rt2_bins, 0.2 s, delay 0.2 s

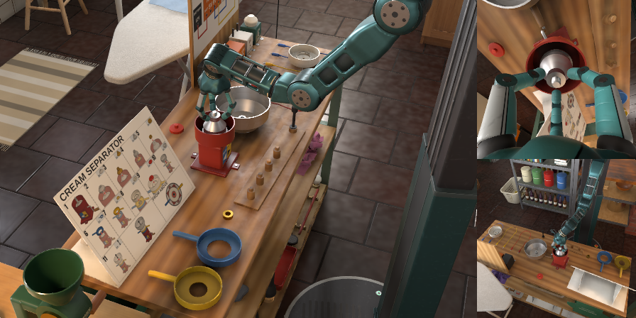R 524 -241 197, 0 0 -100, -31 95 0, 43, tips 0 -30 152, 26 15 152, -25 15 152. Base. Camera 309 1237 1290, 7 -76 -65, -99 -11 1

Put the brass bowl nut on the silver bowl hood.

0 119 159 125 128 128 128 179 128 128 128 128 128 128 128 128 128 128 128 128
